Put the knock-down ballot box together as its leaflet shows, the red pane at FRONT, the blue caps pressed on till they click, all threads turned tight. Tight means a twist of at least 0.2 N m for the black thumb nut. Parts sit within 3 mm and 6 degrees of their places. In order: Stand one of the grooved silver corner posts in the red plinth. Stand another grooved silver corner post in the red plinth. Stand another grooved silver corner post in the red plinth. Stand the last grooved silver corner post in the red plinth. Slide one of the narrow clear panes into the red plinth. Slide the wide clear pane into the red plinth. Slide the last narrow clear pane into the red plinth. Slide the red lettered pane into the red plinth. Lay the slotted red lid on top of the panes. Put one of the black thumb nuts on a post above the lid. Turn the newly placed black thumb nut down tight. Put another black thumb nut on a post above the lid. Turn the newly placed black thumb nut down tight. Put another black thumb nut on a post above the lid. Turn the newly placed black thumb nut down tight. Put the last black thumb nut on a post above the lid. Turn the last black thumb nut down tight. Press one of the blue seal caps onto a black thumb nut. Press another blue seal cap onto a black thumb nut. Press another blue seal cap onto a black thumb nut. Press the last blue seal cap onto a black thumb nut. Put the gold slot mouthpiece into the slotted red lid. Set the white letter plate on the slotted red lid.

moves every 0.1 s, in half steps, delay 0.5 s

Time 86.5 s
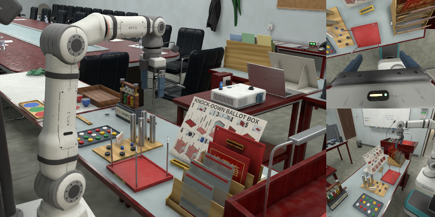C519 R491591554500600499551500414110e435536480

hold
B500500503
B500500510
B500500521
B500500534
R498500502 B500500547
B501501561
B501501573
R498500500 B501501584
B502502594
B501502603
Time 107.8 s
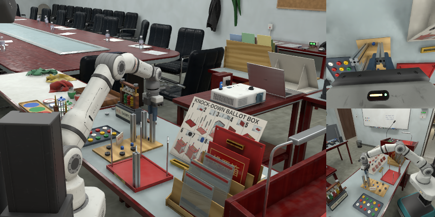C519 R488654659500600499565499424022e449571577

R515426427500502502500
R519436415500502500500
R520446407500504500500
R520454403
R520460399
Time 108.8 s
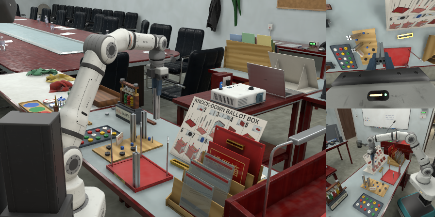C519 R494615630500600501562501422022e444548549

R522480395498502500500
R522486399
R520492407500502498500
R515502425500502498500
R512512445
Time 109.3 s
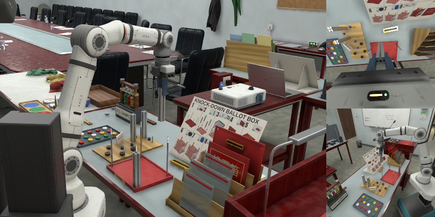C519 R500607602499600500562500421022e438540530

R509526468498502500500
R505532482
R500520492
hold
hold
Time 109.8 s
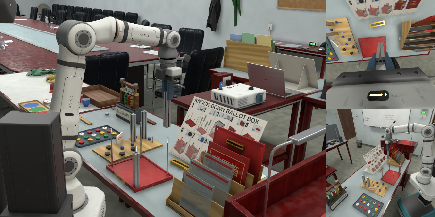C519 R505605578500600500560500420022e432537520

hold
R500504500
R500510500
R500510500
R500508500
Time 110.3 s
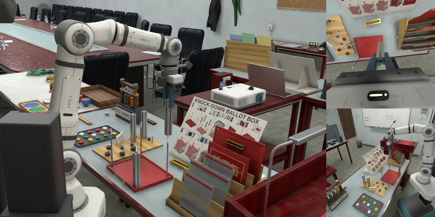C519 R506610574500600500560500420022e432537519

R500508500
R500508500
hold
hold
hold
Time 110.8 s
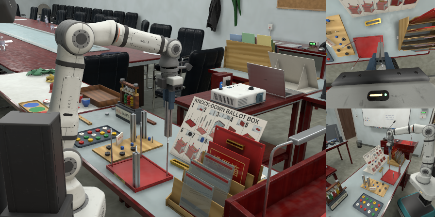C519 R506612574500600500560500420022e432537519

R500524500
R500550500
R502564500
R500564500
R500564500
R500564500
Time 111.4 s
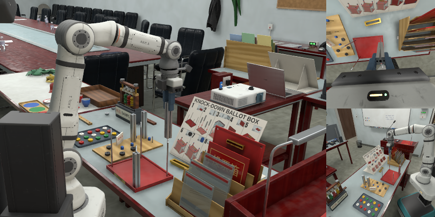C519 R506614574500600500560500420022e433537520

R500564500
R500564500
R500564500
R500562500
R500560500
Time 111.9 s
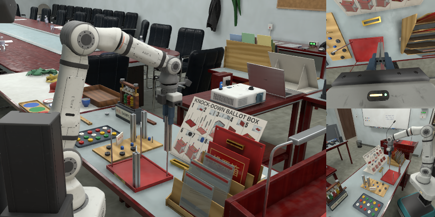C519 R506631574500600500560500420022e437538523

R500558500
R500544500
R500528500
hold
R500504500
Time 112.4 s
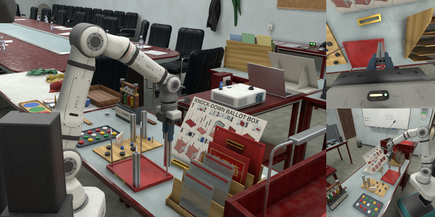C519 R506649574500600500560500420022e443541528

hold
hold
R500500500500500500518
hold
hold
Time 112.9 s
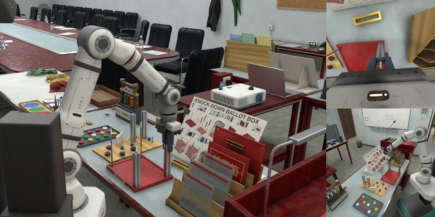C519 R506658574500600500560500420022e446542530

hold
hold
hold
R500484500
R500452500
R498428500
